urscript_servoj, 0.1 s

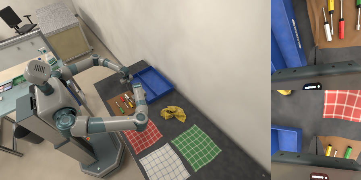R joints 74 27 -91 94 75 -83 -22, 610 -107 30, 0 0 -100, -100 0 0, 2. L joints 72 30 -87 95 74 -85 -25, 614 131 30, 0 0 -100, -100 0 0, 2. Torso joints 750. Base. Camera 322 -797 1150, 23 60 -77, 85 -50 -13
servoj([1.3000, 0.4712, -1.5852, 1.6436, 1.3167, -1.4519, -0.3826]) # right
rq_move(251) # right
servoj([1.2558, 0.5156, -1.5143, 1.6516, 1.2864, -1.4911, -0.4317]) # left
rq_move(251) # left
set_torso([0.750])
set_base([0.000, 0.000, 0.0000])

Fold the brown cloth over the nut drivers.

servoj([1.2881, 0.4621, -1.5893, 1.6135, 1.3047, -1.4358, -0.4001]) # right
rq_move(255) # right
servoj([1.2453, 0.5079, -1.5180, 1.6267, 1.2737, -1.4770, -0.4460]) # left
rq_move(255) # left
set_base([0.000, 0.000, -0.0002])
